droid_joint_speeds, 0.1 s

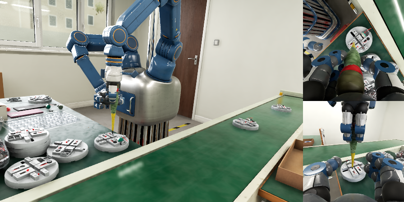R joints 5 85 20 111 -52 -63 56, 424 204 133, 46 89 0, 89 -46 -1, 48, tips 0 -36 116, 15 34 117, -15 34 117. L joints 16 34 5 103 147 -44 64, 471 287 179, 0 0 -100, 61 80 0, 17, tips 0 23 115, 17 -22 117, -16 -12 116. Torso joints 191. Camera 929 907 360, -71 -66 -24, -69 72 8

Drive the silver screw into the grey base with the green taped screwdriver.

[0.00, 0.00, 0.00, 0.00, 0.00, 0.00, 0.00, 0.58, 0.000, 0.000, 0.000, 0.000, 0.000, 0.000, 0.000, 0.000, 0.000, 0.00, 0.00, 0.00, 0.00, 0.00, 0.00, 0.00, 0.98, 0.000, 0.000, 0.000, 0.000, 0.000, 0.000, 0.000, 0.000, 0.000, 0.000]
